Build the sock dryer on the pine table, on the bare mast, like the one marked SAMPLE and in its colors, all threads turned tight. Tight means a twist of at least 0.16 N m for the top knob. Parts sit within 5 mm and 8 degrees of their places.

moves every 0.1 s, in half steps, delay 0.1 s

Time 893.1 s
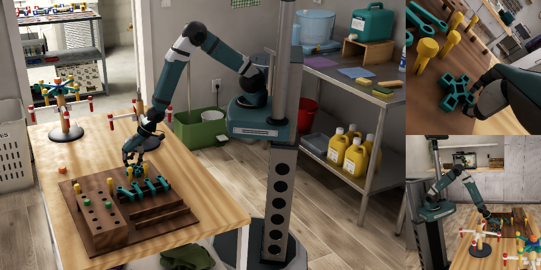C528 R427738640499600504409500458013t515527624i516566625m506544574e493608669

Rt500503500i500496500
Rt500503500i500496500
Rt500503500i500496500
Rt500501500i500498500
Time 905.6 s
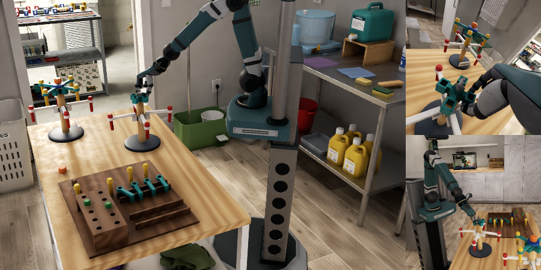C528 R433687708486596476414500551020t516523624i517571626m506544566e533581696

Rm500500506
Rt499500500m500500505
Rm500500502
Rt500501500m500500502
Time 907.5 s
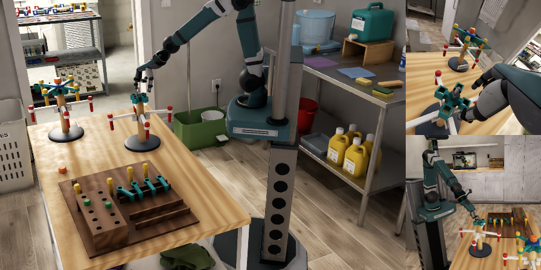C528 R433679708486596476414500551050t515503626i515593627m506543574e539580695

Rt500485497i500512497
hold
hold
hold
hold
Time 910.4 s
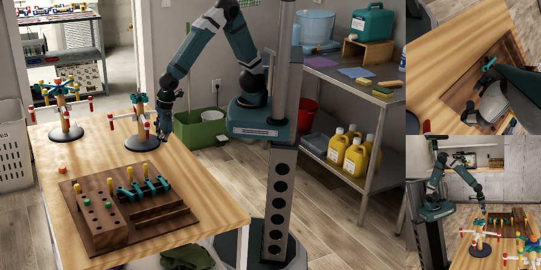C528 R455707641446576536539561431014t517526606i517568608m506543574e522587673

R525540437516426497500
R526540439516426497500
R526542439515424495500
R524542439515424495500
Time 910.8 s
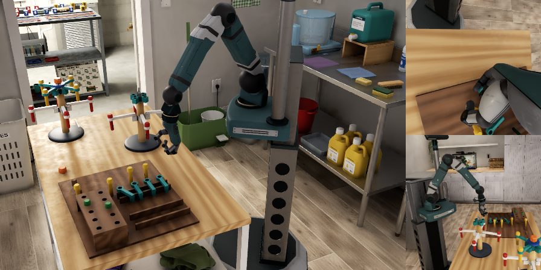C528 R459716627435575512569565469014t517526606i517568608m506543574e518592664

R522542439513426496500
R520542442511428496500
R516544442511430494500
R512544443509436494500
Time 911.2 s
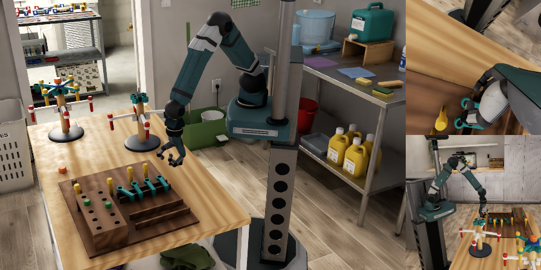C528 R464725614439577485576563515014t517526606i517568608m506543574e514598654

R506542452507450495500
R500536464506464497500
R497520482502480498500
R499506494
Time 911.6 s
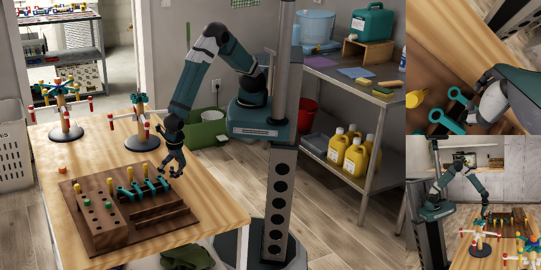C528 R464733605447580472571560538014t517526606i517568608m506543574e511605647

hold
hold
R491512495
R483524493500502500500
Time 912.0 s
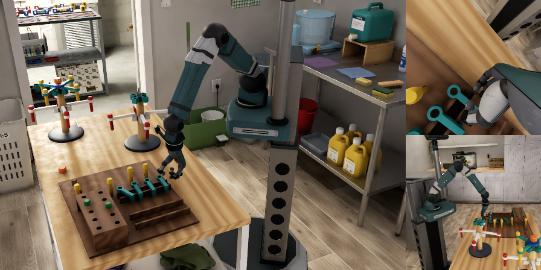C528 R464733605447580471570560538014t517526606i517568608m506543574e511606647

R480528491
R484522493
R491512497
hold
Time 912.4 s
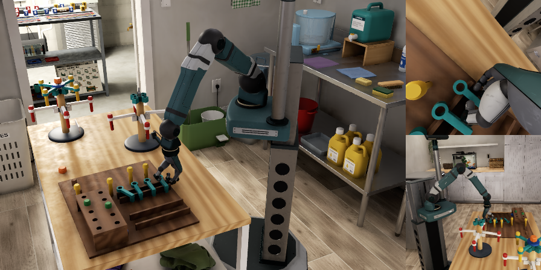C528 R460738603447580472571560538014t517526606i517568608m506543574e508610644

R500500500
Rt501505501i501495500
hold
Rt501504500i501495500
Ri500495500
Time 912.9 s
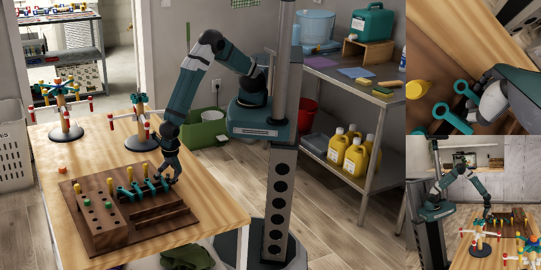C528 R460738603447580472571560537008t518530607i518563608m506543574e508610644

Rt500501500i500495500
Rt500502500i501495500
Rt500500499i501499499
Rt500502498i500498498m500500497
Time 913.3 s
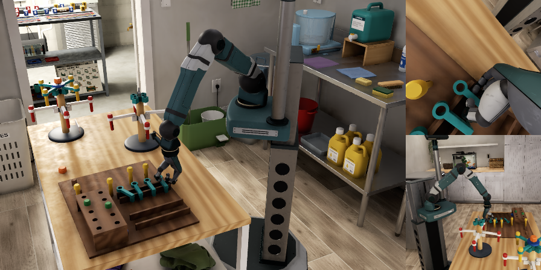C528 R460738603447580472571560537005t518531607i518559609m506543574e508610644

hold
Rt500504499i500496499m500500497
Rm500500497
Rm500500497
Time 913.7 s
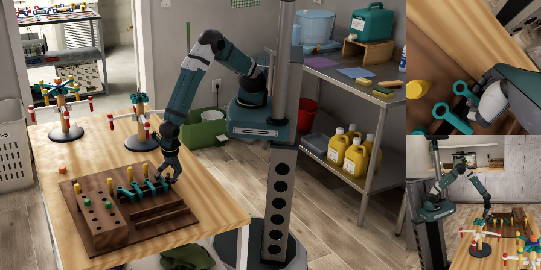C528 R460738603447580472571560537004t518532606i518559608m507543571e508610645

Ri501496498m500500497
R500498500
R500478500m500500497
R498456502500502500500
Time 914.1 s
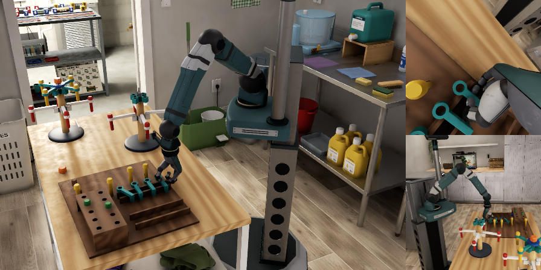C528 R461737603447580472571560538004t518532607i518559608m507543567e508609645

R497440509500514500500
R493440516500528500500m500501499
R486450527500548500500
R480460538500566500500
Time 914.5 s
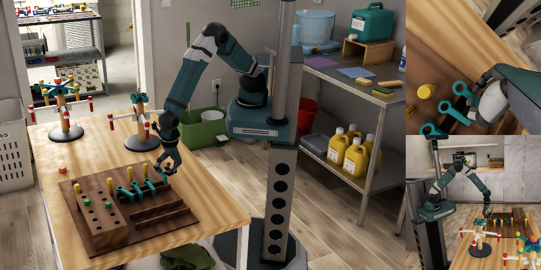C528 R459726606443580479575560527004t518532607i518559609m507544565e512603650

R477464545500576500500
R475466545500578500500
R475466543498578500500
R475468543498578500500
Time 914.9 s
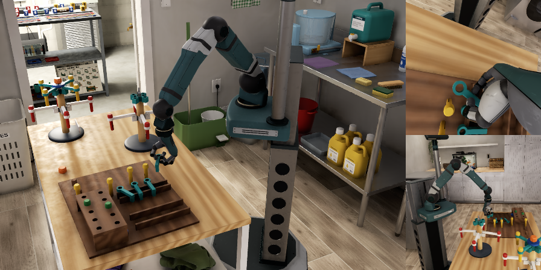C528 R454718616441580512578560484004t518532607i518559609m507544565e511599656

R475468543498578500500
R475468545500578500500
R475468545500578500500
R473466543498578500500
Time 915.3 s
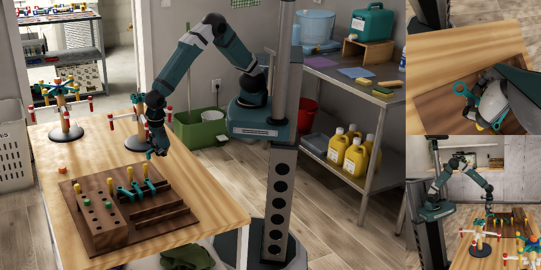C528 R450711626456580541557560444004t518532607i518559609m507544565e510598661

R471468544498578500500
R471468546500578500500
R471468546498578500500
R471468546498576500500
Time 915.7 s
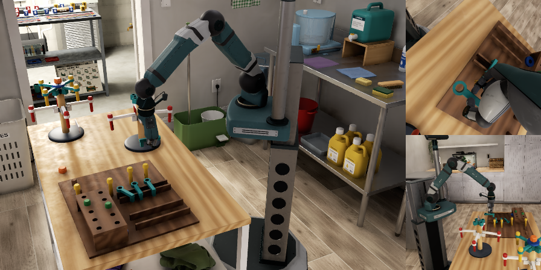C528 R445705636485580558518560422004t518532607i518559609m507544565e508596667

R472468548498576500500
R472470550498578500500
R472470550498578500500
R474468549498578500500
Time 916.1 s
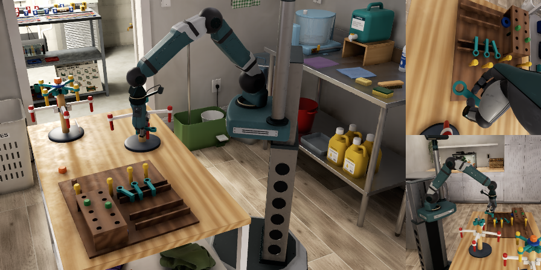C528 R441698646517581556473559424004t518532607i518559609m507544565e506595673

R474468549498578500500
R474468551498576500500
R474470551498576500500
R475470553498576500500
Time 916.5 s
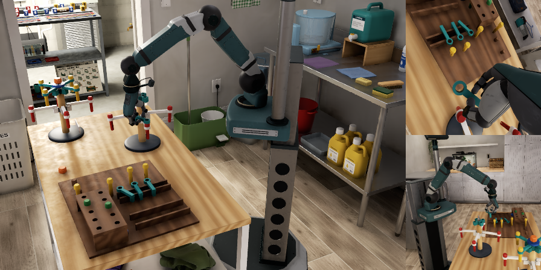C528 R436692656544582537436558449004t518532607i518559609m507544565e506594679

R477468553498578500500
R479468554498578500500
R479470554498576500500
R479470554498576500500
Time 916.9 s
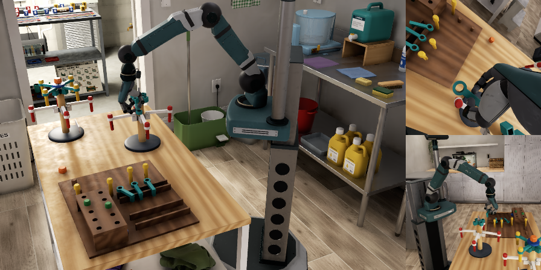C528 R432685666557582506418557491004t518532607i518559609m507544565e507593685

R479468554498578500500
R481468554498578500500
R481468556498576500500
R483468556498576500500
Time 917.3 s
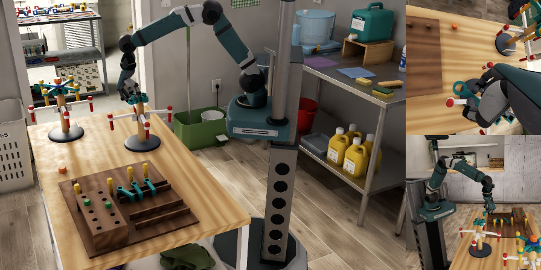C528 R427679676551582473426557535004t518532607i518559609m507544565e508591690

R483468554498576500500
R485468553498578500500t501503498
R485468553498578500500
R485466553498576502500
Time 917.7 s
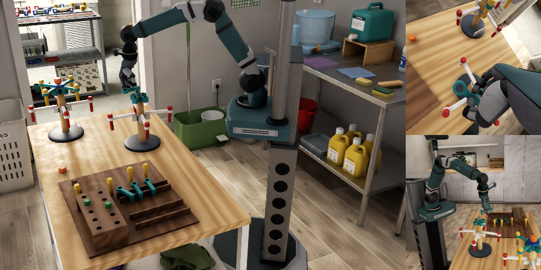C528 R423672687528581449456558568004t518532607i518559608m507544565e511590694

R485468553498576502500
R485470551496576501500
R485480551496574501500
R484494547496572501500
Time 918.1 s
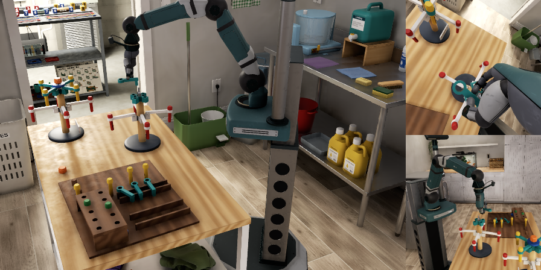C528 R419665697495580440498560580004t519532607i518559608m507544565e512589697

R485522543498566500500
R488548537498556500500
R492560526498536500500
R496554513500518500500
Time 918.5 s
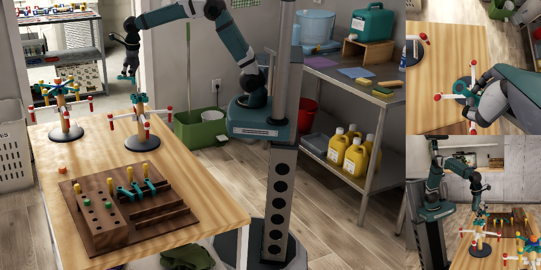C528 R415671706469579447532561572004t519532607i518559608m507544565e510591699

R500534502
R500514500
hold
hold
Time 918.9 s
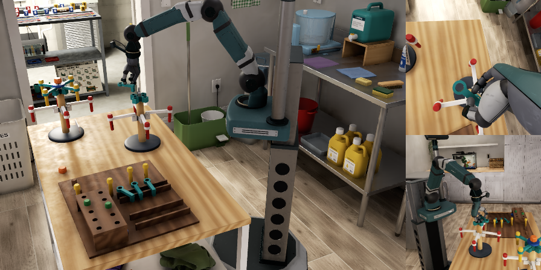C528 R414677707467579448535562571004t519532607i518559608m507544565e509591699

R502508500501498506500
R502518502502498510500
R502522502501498508500
R500520502
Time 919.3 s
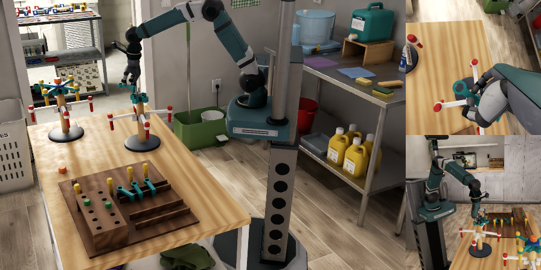C528 R415679707464578448532562571004t519532607i518559608m507544565e510591699

R500514500
hold
hold
hold
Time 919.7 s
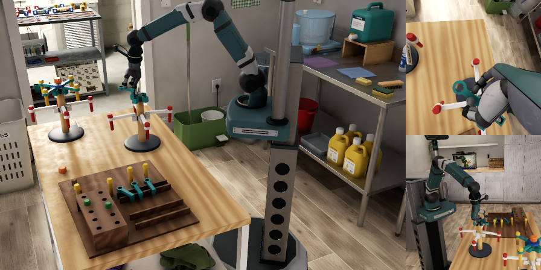C528 R415682707464577448531562572004t519532607i518559608m507544565e509591699

R500508500t500502498
R500514500i500497498
R502518500t500501499m500500502
R502516500t500500499i500498499
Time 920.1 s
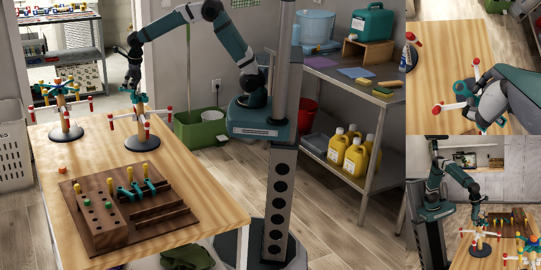C528 R415684707464578448531562572004t519532607i518559608m507544565e509591699

R500510500m500499503
Rm500499503
hold
Rm500500502
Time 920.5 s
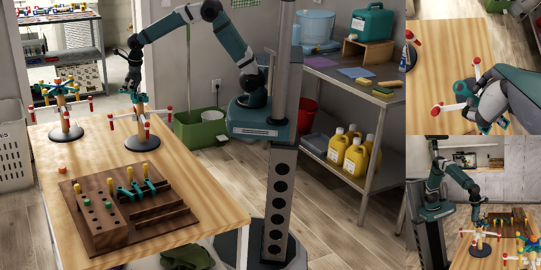C528 R415686707464577448531562572004t519532606i518559608m507543569e508592699

Ri500499500
Rm500500499
Rt500499500i500501500m500500499
Rt500496501i500503500
Rt499494500i499506499
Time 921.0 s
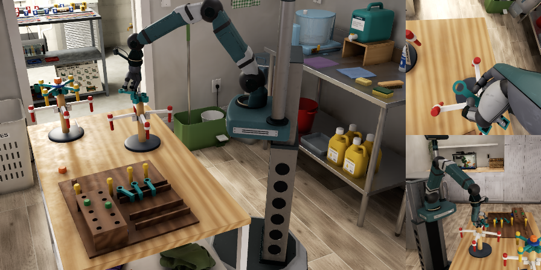C528 R415686707464577448531562572005t519531606i518560608m507543569e508592700

Rt499492501i499511499m500500502
Ri499508500m500500504
Rt499498500m500500504
Rm500500503
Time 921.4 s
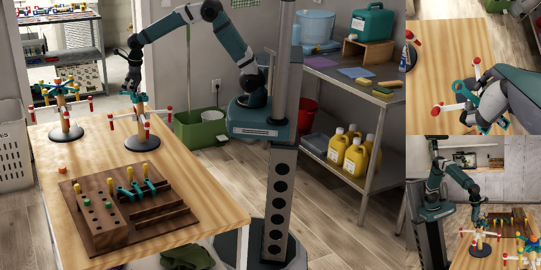C528 R415686707464577448531562572018t518523607i517570608m507543572e508592700

hold
hold
R510480512500504500500
R519456525500506500500t500501500i500499500
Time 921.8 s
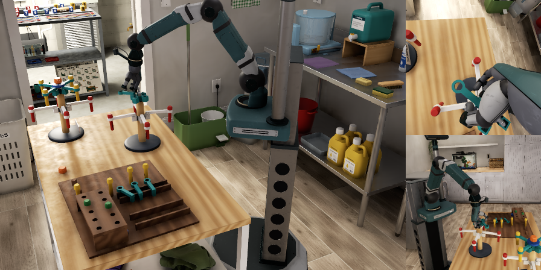C528 R415684708464578448532562571018t517523607i517570608m507543574e509591700

R516430524i500499499
R510420510500496500500t500501500i500499500
R507440484502474498500i500499500
R508468464503450495500i500499500m500500499
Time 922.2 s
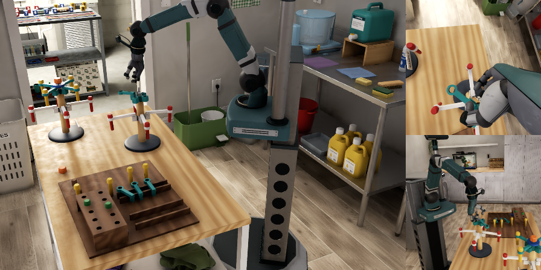C528 R418670710467578447528562573017t517524607i517569608m507543574e515588699

R508494454505436495500t500501499
R507512450505430495500i500499500m500501500
R509524446505426495500
R508528444503422493500i500499500m500500499
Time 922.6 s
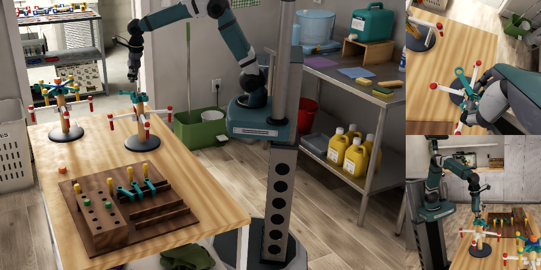C528 R421671699498580441491559580015t517525606i517568608m507544573e514589697

R510530443503422493500m500500501
R510532443503422495500t500501501
R512532441501422496500
R510530441501422496500
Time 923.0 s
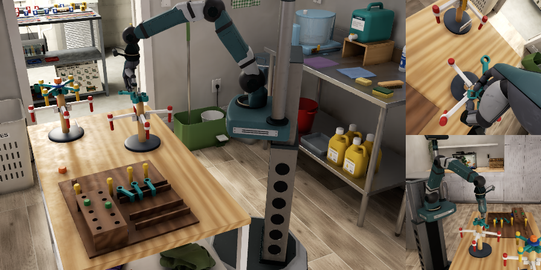C528 R425678687533581451451559565015t517526607i517568608m507544574e509591694

R510530441501422496500
R512530441501422496500
R514530441501422496500
R514530441499422494500
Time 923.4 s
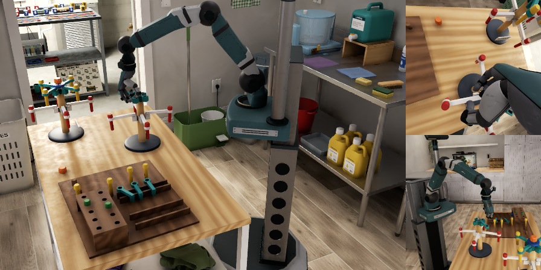C528 R428684676556580478426560529014t517526607i517568608m507544574e504594689

R514530443499422494500
R516530442499422494500
R516528442499422496500
R518528442497422496500
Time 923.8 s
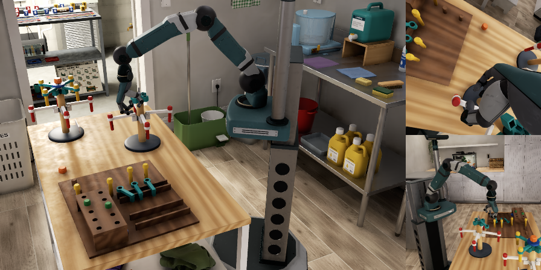C528 R432691665562577513425564484014t517526607i517568608m507544574e500598682

R519530444497422494500
R521530446497422494500
R521530446497424494500
R521528446497424494500
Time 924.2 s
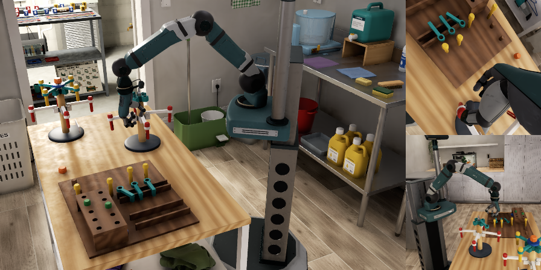C528 R435697654549575544448565446014t517526607i517568608m507544574e499601675

R521528446497422492500
R521528448497422492500
R524528449497424492500
R524528449495422493500
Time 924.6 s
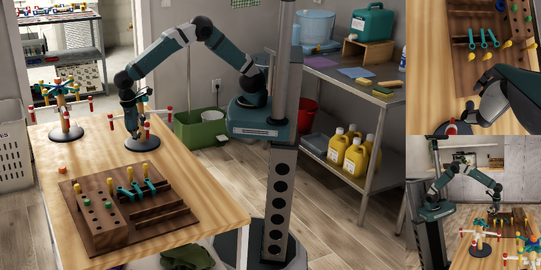C528 R439703643522575563489566425014t517526607i517568608m507544574e498604667

R524530449495422493500
R522530450495422493500
R522528451494424491500
R524528451494422491500
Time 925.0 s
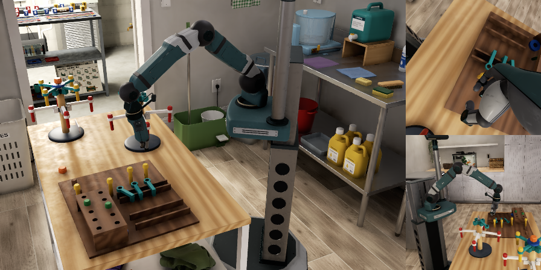C528 R443709632490577563535562430014t517526607i517568608m507544574e499607659

R522530451494422491500
R522530451494422489500
R520530454494424489500
R520528454494424489500
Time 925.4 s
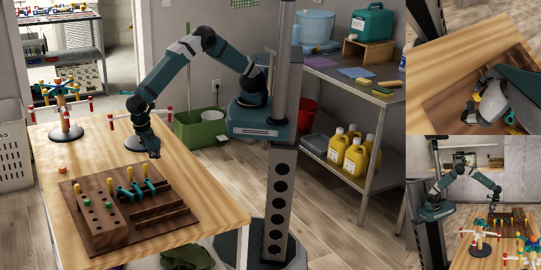C528 R446715621464581546572555458014t517526607i517568608m507544574e501610652

R520530454492424489500
R520530452492422487500
R518532452494424487500
R516532454494426487500
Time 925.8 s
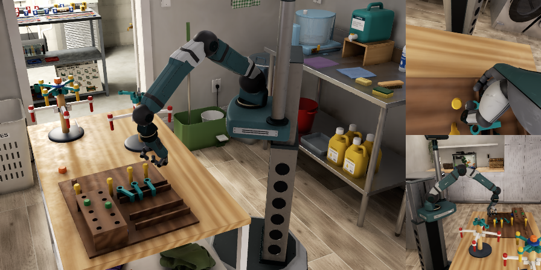C528 R450722610454587518588547501014t517526607i517568608m507544574e502614646

R512532453492430487500
R510534456492434487500
R506536462494446489500
R499534474495462493500
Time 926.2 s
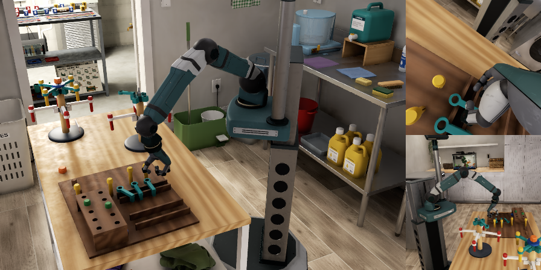C528 R453730600460591493583540540014t517526607i517568608m507544574e502620641

R498522486497480496500
hold
hold
hold
hold
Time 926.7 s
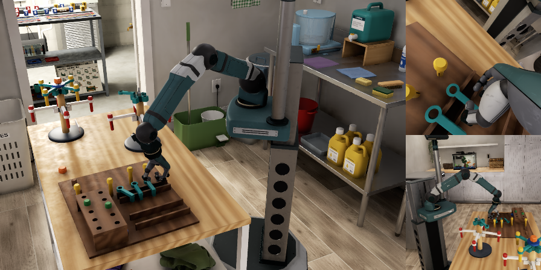C528 R452732598462592488580539546014t517526607i517568608m507544574e501622639

R494512499
R489526498
R487530496500502500500
R487524496
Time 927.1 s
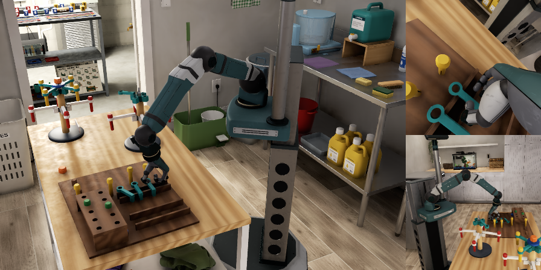C528 R450736597462592488580539546014t517526607i517568608m507544574e499626638

R494514499
R498506500
hold
hold
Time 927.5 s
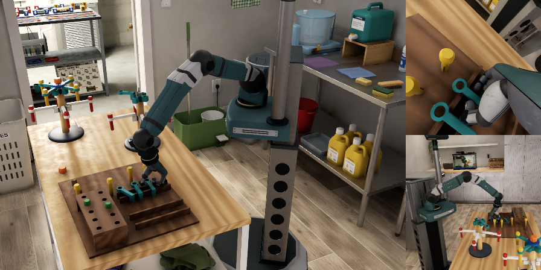C528 R450739597462592489580539546014t517526607i517568608m507544574e499628638

Rt501505499i501495500
hold
Ri501495500
Rt500502500i500495500
Ri500495500
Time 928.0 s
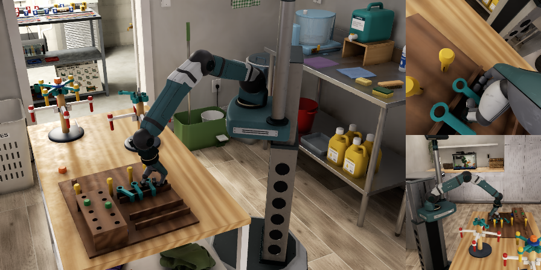C528 R450739597462592488580539546007t518531606i518562608m507544574e499627638

Rt500502500i500495500
Rt500499499i500499499m500500499
Rm500500498
Rm500500497
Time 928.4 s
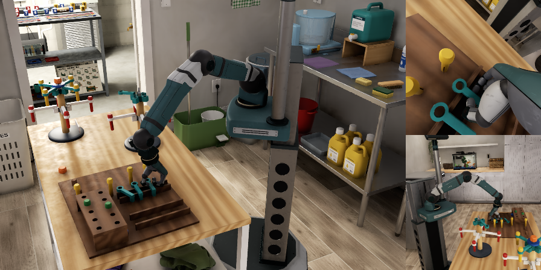C528 R450738597462592488580539546006t517531606i518559608m507544574e499627638

Rt500502500i500498500
hold
hold
Rm500500499
